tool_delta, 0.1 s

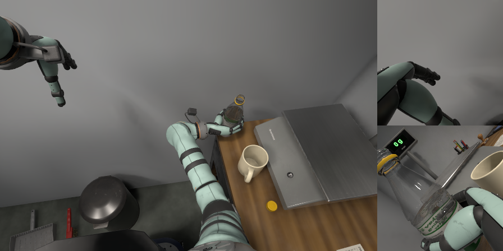R 157 564 431, 64 -4 77, 77 12 -63, 37, tips 12 12 104, 17 62 105, 3 62 105. L -236 277 292, 0 100 0, 14 0 -99, 81, tips 13 10 103, 18 -89 104, 3 -90 105. Camera 681, 0 83 56, 100 0 0

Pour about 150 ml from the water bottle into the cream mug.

R503501496500506516485t502521496i500484496m500489496 L500500500500500500500
